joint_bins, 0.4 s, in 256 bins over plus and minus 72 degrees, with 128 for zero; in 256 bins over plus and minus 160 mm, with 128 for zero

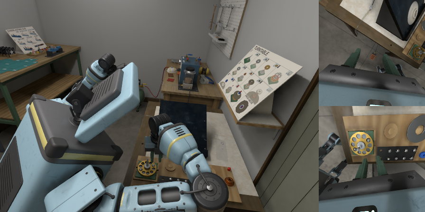R joints 142 44 -87 126 108 -95 26, 402 -162 138, 0 0 -100, 84 -55 0, 25. L joints 121 52 -38 115 93 -115 35, 484 272 280, 38 -19 -90, -42 -91 1, 65. Torso joints 263. Base. Camera 26 -569 756, 58 64 -51, 77 -63 8

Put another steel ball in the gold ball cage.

123 138 124 120 120 128 133 58 128 128 128 128 128 128 128 150 128 128 128 128
